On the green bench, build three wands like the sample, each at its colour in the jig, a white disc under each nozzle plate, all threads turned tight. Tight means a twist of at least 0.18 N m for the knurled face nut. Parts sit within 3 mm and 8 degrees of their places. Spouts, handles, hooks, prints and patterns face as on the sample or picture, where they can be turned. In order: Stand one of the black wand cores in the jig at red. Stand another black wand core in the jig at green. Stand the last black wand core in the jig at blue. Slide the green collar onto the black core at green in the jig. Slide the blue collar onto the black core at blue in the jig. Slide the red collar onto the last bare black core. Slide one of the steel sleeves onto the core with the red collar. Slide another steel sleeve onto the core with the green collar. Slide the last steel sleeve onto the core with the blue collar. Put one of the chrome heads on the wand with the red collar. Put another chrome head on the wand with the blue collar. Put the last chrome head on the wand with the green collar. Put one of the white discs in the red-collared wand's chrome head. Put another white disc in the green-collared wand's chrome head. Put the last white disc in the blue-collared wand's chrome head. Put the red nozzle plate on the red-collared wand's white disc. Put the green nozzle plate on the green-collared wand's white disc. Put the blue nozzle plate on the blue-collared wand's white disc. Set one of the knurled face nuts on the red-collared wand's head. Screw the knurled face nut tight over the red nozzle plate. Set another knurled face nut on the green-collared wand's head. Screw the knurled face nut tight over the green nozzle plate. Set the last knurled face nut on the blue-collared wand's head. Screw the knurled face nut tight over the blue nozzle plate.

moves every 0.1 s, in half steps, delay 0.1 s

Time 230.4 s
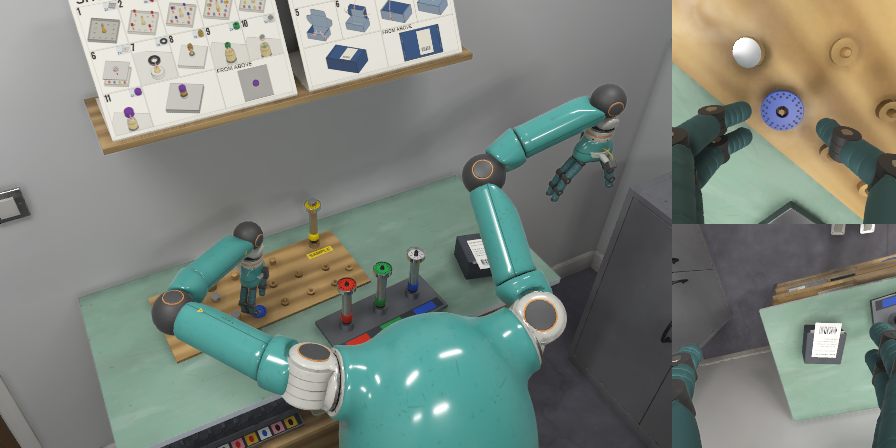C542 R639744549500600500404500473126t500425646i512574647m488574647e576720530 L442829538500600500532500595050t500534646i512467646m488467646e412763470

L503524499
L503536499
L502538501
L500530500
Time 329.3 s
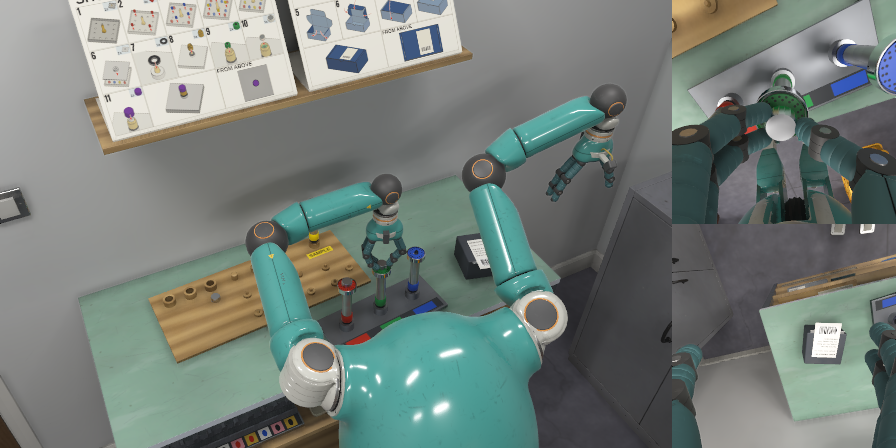C542 R639744549500600500404500473126t500425646i512574647m488574647e576720530 L525796540501600500600499505017t500517645i512482647m488483646e458748508

L499500497502604501500
L499500497503602499500
L498500499501604498500
L498500499500606500500
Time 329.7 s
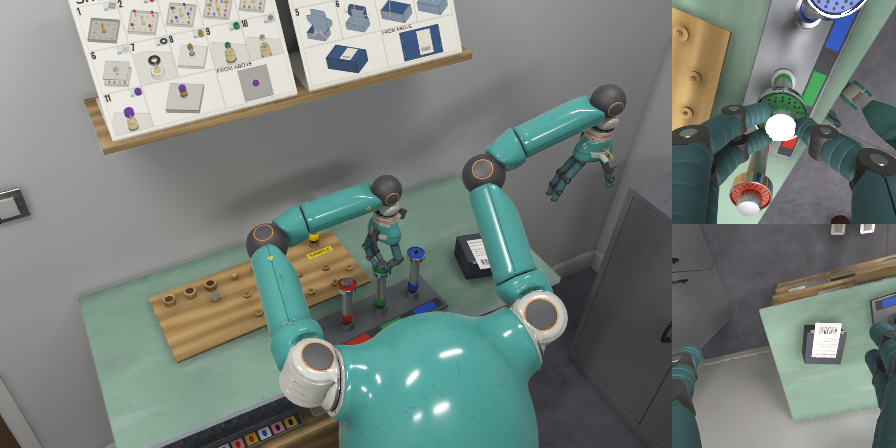C542 R639744549500600500404500473126t500425646i512574647m488574647e576720530 L525796540500600501574500433017t500517645i512482647m488483646e458750508

L498500499502606501500
L498500499502604501500
L498500499500604500500i500511496m500510496
L500500500500606500500
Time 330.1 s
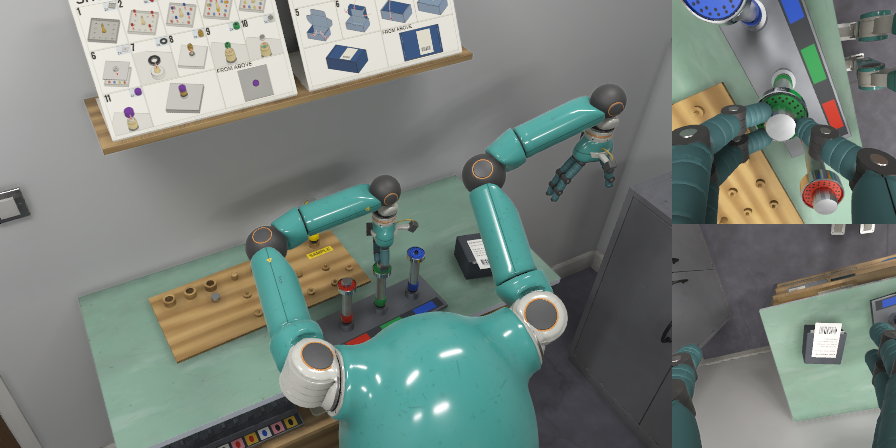C542 R639744549500600500404500473126t500425646i512574647m488574647e576720530 L524796539501600501495501400017t500517645i512482647m488483646e457752508

L500500500502606501500
L498500499502598501500
L498500499500560500500
L500500500500522500500
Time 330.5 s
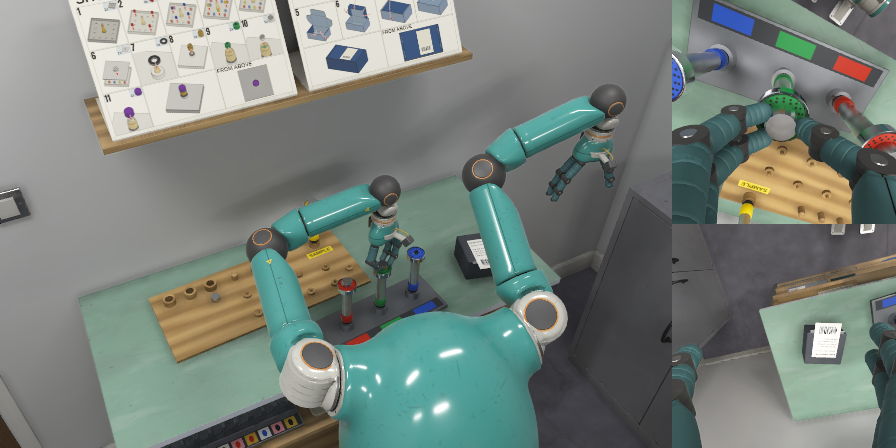C542 R639744549500600500404500473126t500425646i512574647m488574647e576720530 L524796539501600501433501425017t500517645i512483646m488483646e457754508

hold
hold
L500500500500498500500t500494498i500506498m500505498
L500500500500492500500t500501500i500501500m500501500
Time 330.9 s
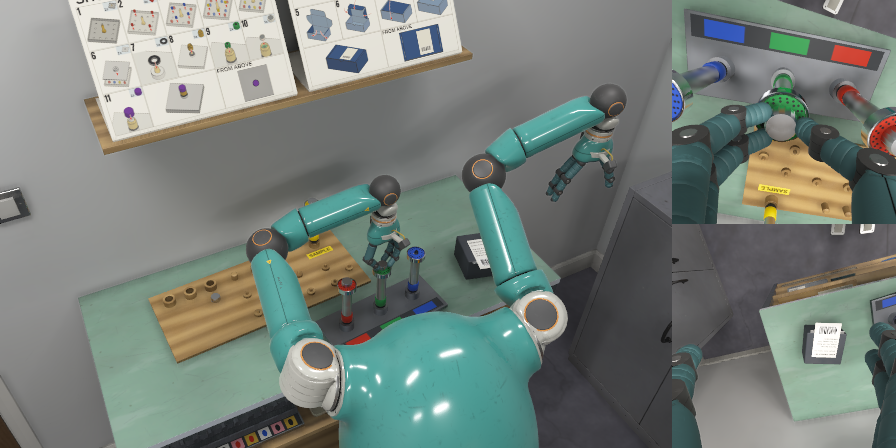C542 R639744549500600500404500473126t500425646i512574647m488574647e576720530 L524796539501600501421501438017t500517645i512482646m488483646e457754508

L500500500500474500500t500502500i500498500m500499500
L500500500500454500500t500502500i500497500m500497500
L500500500500428500500t500503500i500496500m500496500e498488499
L502500501498406499500t500505500i500495500m500495500
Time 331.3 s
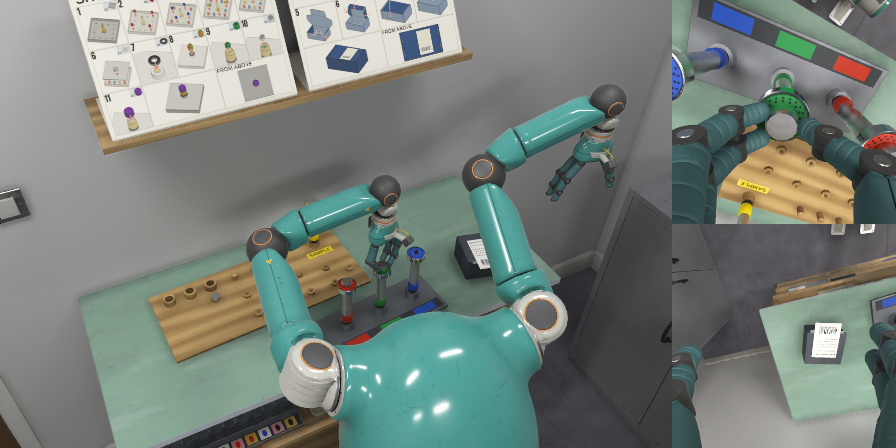C542 R639744549500600500404500473126t500425646i512574647m488574647e576720530 L524796539501600501439501421022t500520645i512480647m488481646e458754508

L502500501498396499500i500497500
L502500501500396500500
L502500501500396500500
L502500501500396500500
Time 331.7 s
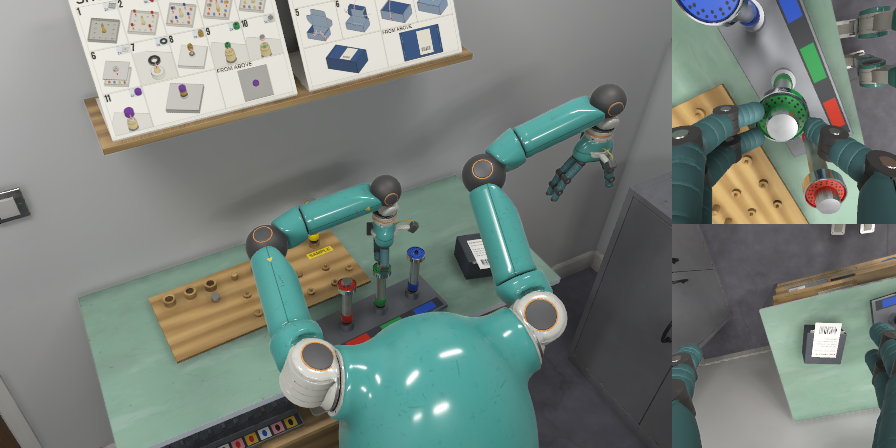C542 R639744549500600500404500473126t500425646i512574647m488574647e576720530 L525796540501600501511500401030t500524645i512477647m488477647e458751508

L502500501498396499500
L502500501498396499500
L499500502500396500500
L499500502500396500500
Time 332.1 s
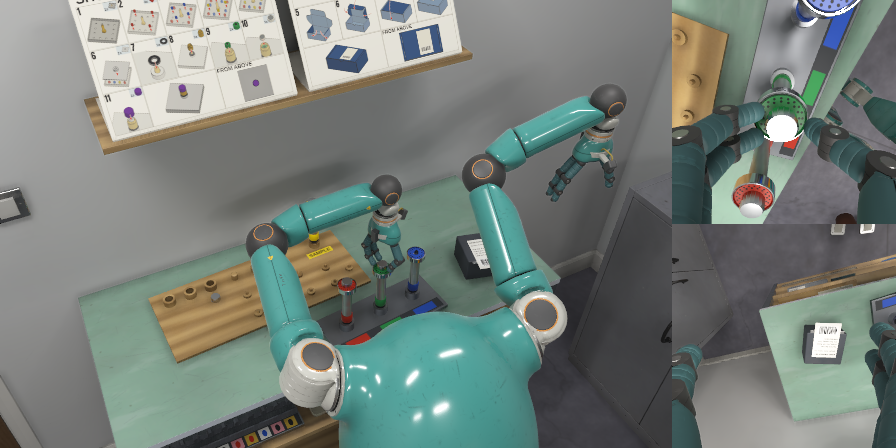C542 R639744549500600500404500473126t500425646i512574647m488574647e576720530 L525796540501600500578500437031t500524645i512477647m488477647e458750508

L499500502500394500500
L499500502498396499500
L499500502498396499500
L499500502500396500500e501482496
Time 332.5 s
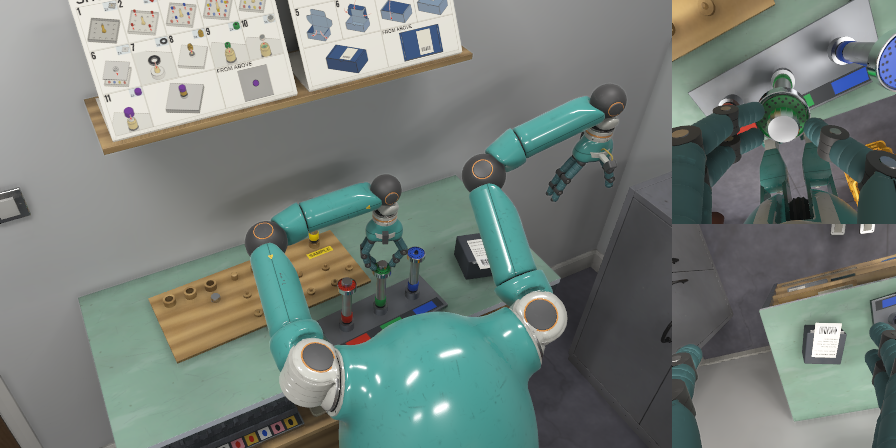C542 R639744549500600500404500473126t500425646i512574647m488574647e576720530 L525796540501600500599499511031t500524645i512477647m488477647e458748508

L499498502500396500500
L497498501500396500500
L497502501498396499500
L497500501498396499500
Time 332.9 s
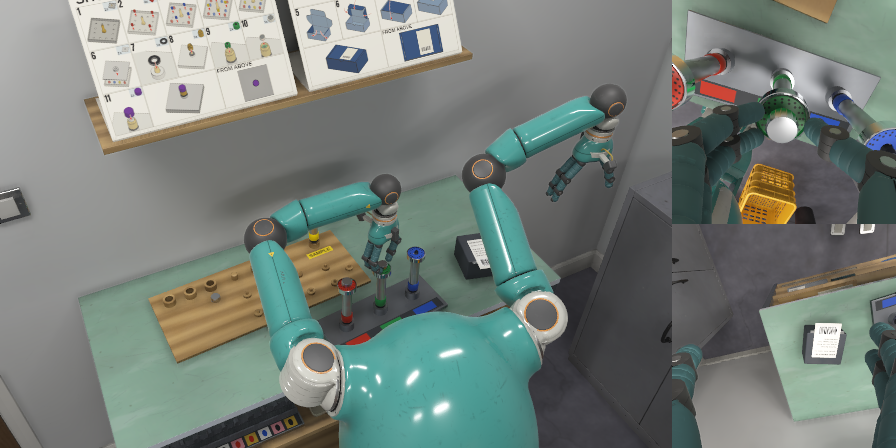C542 R639744549500600499404500473126t500425646i512574647m488574647e576720530 L524796540501600501563499578031t500524645i512477647m488477647e457745507

L497500501498396499500
L498500499500396500500
L499500497500396500500
L499500497498396499500
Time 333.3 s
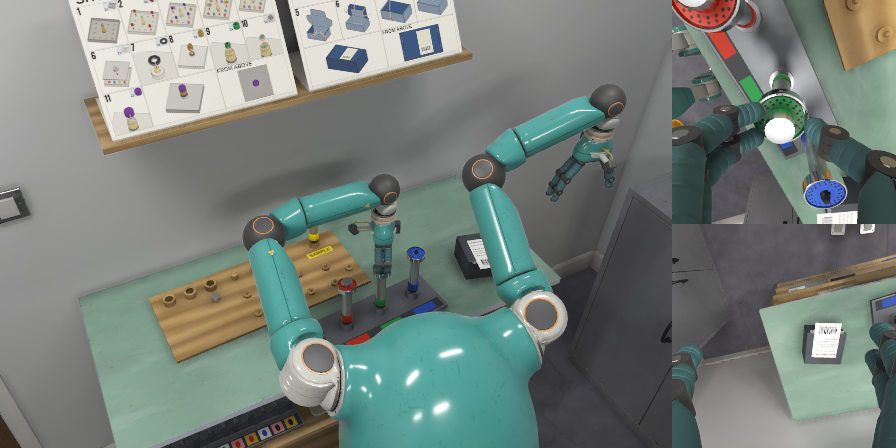C542 R639744549500600500404500473126t500425646i512574647m488574647e576720530 L524796541501600501490499599031t500524645i512477647m488477647e457743506

L498500499498396499500
L498500499498396499500
L498500499497394501500e502476494
L501500498499396502500
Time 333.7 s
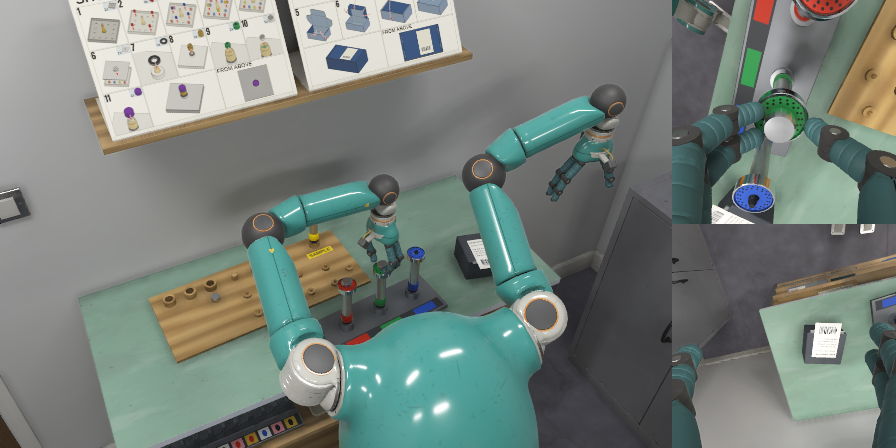C542 R639744549500600500404500473126t500425646i512574647m488574647e576720530 L524796540501600500423501564031t500524645i512477647m488477647e457740505

L501498498500396500500
L501498498500402500500
L498500499498440499500
L500502500500478500500
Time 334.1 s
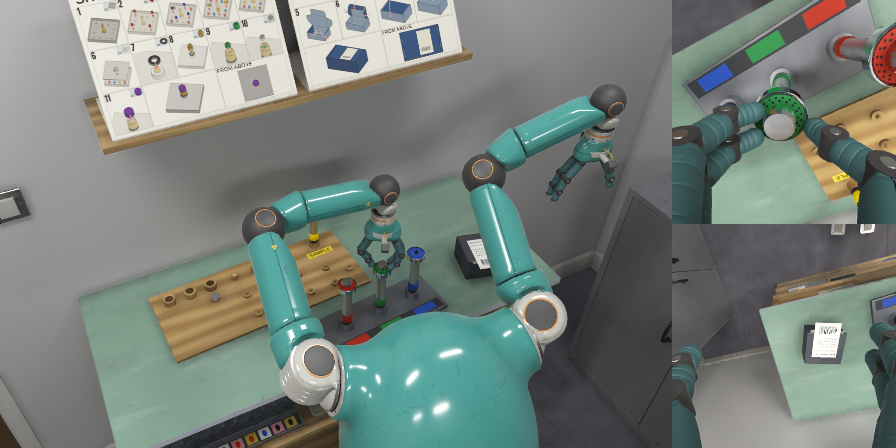C542 R639744549500600500404500473126t500425646i512574647m488574647e576720530 L524796540500600500400500497031t500524645i512477647m488477647e458735504

L500500500500496500500
hold
L500500500t500496500i500505500m500504500
L500500500500502500500t500495500m500505500
L500500500500508500500t500495500i500505500m500505500
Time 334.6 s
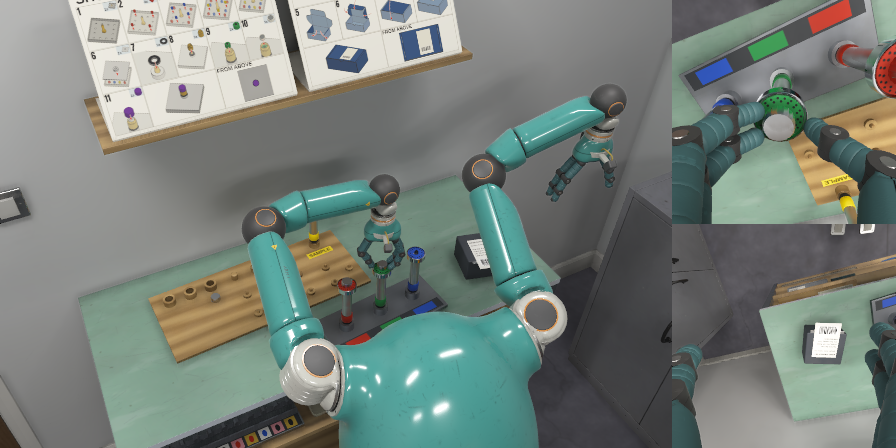C542 R639744549500600500404500473126t500425646i512574647m488574647e576720530 L524796540501600500400501492029t500524645i512478647m488477647e458735504

L500500500500526500500t500495500i500506500m500505500
L499502502500546500500t500495500i500506500m500505500
L499502502500572500500t500498499i500502499m500501499
L499502502500594500500t500493497i500505498m500505498
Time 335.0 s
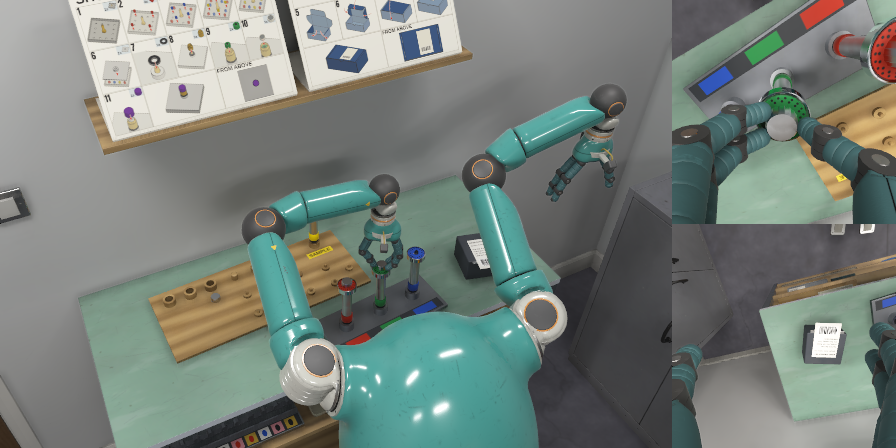C542 R639744549500600500404500473126t500425646i512574647m488574647e576720530 L524796540501600500400501506020t500519646i512482647m488482647e457736504

L501502503502604501500t500488495i500508496m500508497
L501500503502606501500t500487495i500510496m500509497
L502500501500604500500i500510496m500510497
L502500501500604500500
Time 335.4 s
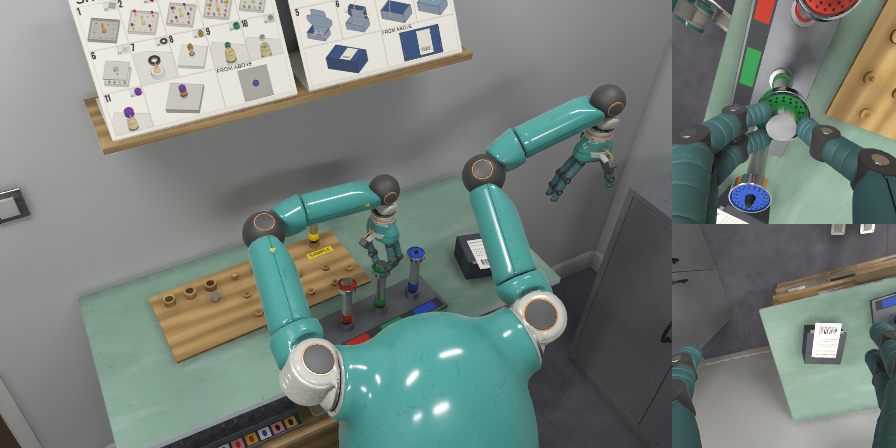C542 R639744549500600500404500473126t500425646i512574647m488574647e576720530 L524796540500600500434500576017t500517645i512483646m488483646e457739506

L502500501500604500500
L502500501501604498500t500492497i500507498m500506498
L502500501503604499500
L503500499502604501500
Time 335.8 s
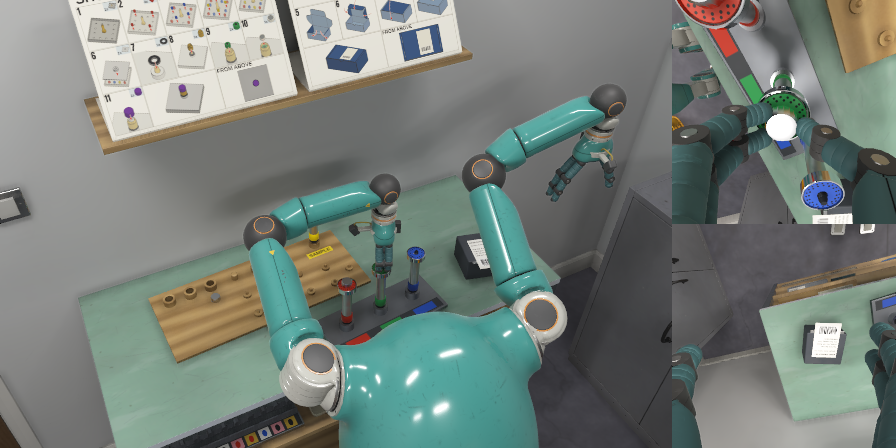C542 R639744549500600500404500473126t500425646i512574647m488574647e576720530 L524796541501600500496500600017t500517645i512483646m488483646e457743507

L503500499502606501500
L502500501500606500500
L503500499500606500500
L501500498502604501500
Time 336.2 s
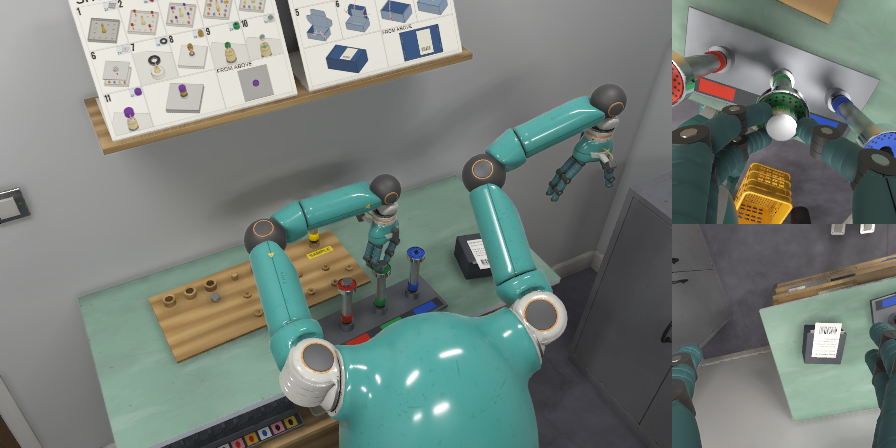C542 R639744549500600500404500473126t500425646i512574647m488574647e576720530 L525796540501600500575499566018t500518645i512483647m488483646e458746507

L501500498502606501500
L501500498500604500500
L501500498500604500500
L501500498502604501500e500502500
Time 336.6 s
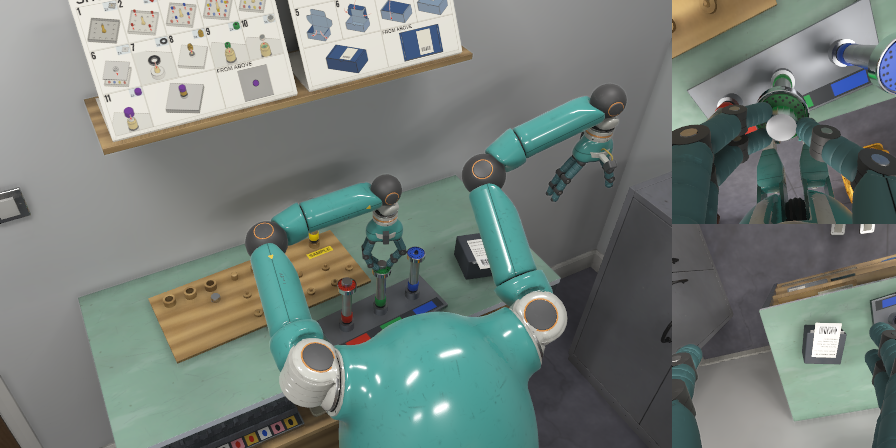C542 R639744549500600500404500473126t500425646i512574647m488574647e576720530 L525796540501600500600499504018t500518645i512483647m488483646e458749508

L501500498502604501500
L499500497500606500500
L499500497500604500500
L498500499500604500500
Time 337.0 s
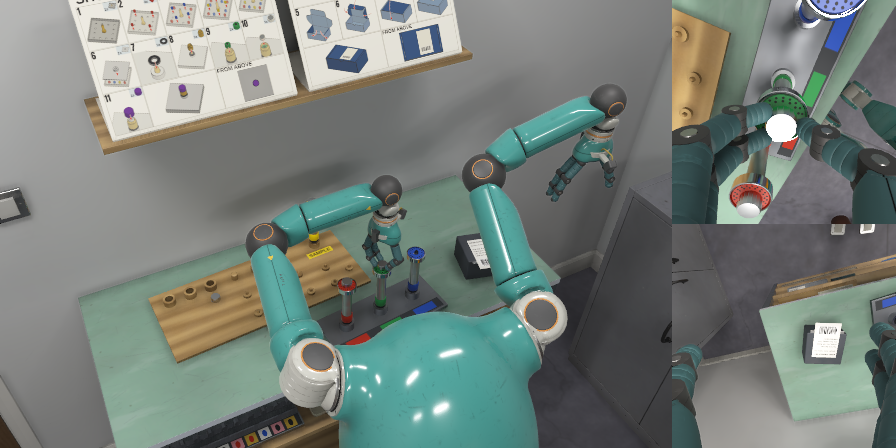C542 R639744549500600500404500473126t500425646i512574647m488574647e576720530 L525796540501600500567500426018t500518645i512483647m488483646e458750508

L500500500500606500500
L498500499502606501500
L498500499502606501500
L498500499500604500500
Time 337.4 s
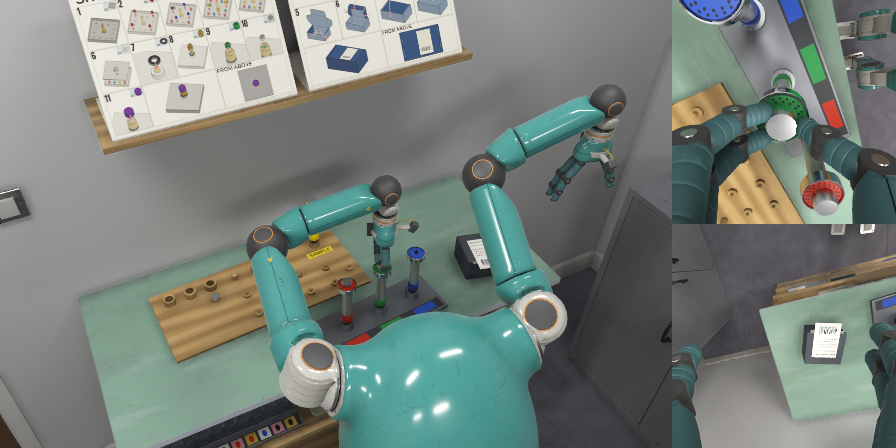C542 R639744549500600500404500473126t500425646i512574647m488574647e576720530 L525796539501600500505500400018t500518645i512483647m488483646e458752508

L498500499500604500500
L497500501500596500500
L499500502500562500500
hold
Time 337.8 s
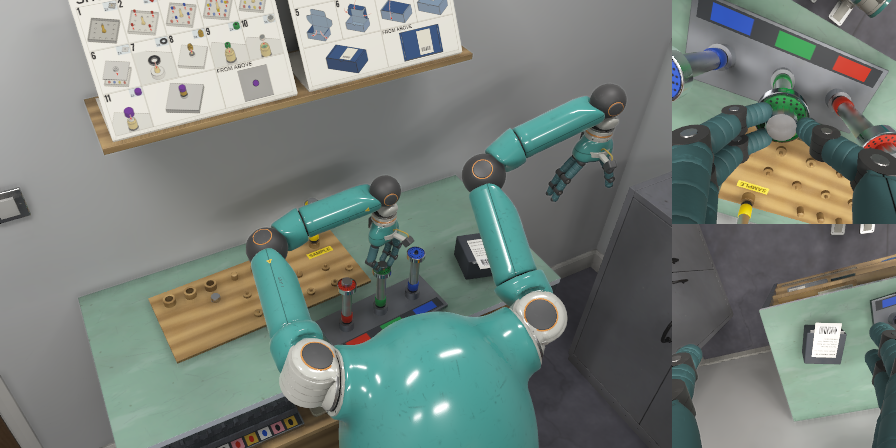C542 R639744549500600500404500473126t500425646i512574647m488574647e576720530 L524796539501600500434501425018t500518645i512483647m488483646e457754508

L500500500500504500500
hold
hold
L500500500500498500500t500494498i500506498m500505498
